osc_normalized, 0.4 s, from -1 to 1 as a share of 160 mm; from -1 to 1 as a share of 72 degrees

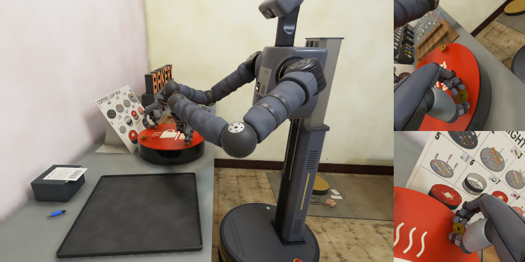R 611 -173 98, 2 1 -100, 95 -32 2, 17, tips 17 30 124, 23 61 124, 5 63 124, -10 42 56, -22 42 51. L 440 28 99, 0 -2 -100, 25 97 -2, 18, tips 17 -30 124, 23 -65 125, 5 -60 124, -10 -43 56, -22 -42 51. Base. Camera 481 927 504, -8 -92 -37, -100 9 0

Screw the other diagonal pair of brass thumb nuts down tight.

[-0.004, -0.004, -0.001, -0.002, -0.002, -0.144, 0.60, -0.008, -0.171, 0.063, 0.010, 0.067, 0.022, 0.001, 0.091, 0.036, 0.000, 0.000, 0.000, 0.000, 0.000, 0.000, -0.001, 0.001, 0.006, -0.001, 0.004, -0.140, 0.58, 0.003, 0.168, 0.056, 0.010, -0.090, 0.025, -0.004, -0.056, 0.015, 0.000, 0.000, 0.000, 0.000, 0.000, 0.000, 0.000, 0.000, 0.000]
